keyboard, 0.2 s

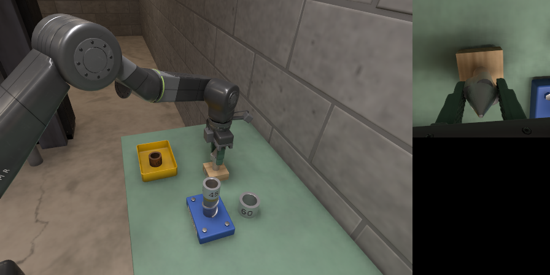R 59 517 593, 0 100 0, 33 0 -94, 38. Camera 600, 3 60 80, 100 -5 0

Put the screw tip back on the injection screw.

> x10
